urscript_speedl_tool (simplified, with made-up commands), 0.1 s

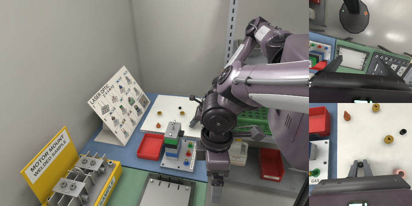R 136 764 901, -48 86 15, 30 0 95, 16. L 108 479 350, 0 100 0, -12 0 -99, 110. Base. Camera 782, -5 56 83, 100 9 0

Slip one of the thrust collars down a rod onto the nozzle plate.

right: speedl(in_tool([0.043, 0.002, -0.066, 0.00, 0.00, 0.00]), a=5)
right: rq_move(255)
left: speedl(in_tool([0.000, 0.000, 0.000, 0.00, 0.00, 0.00]), a=5)
left: rq_move(0)
set_base([0.000, 0.000, 0.00])
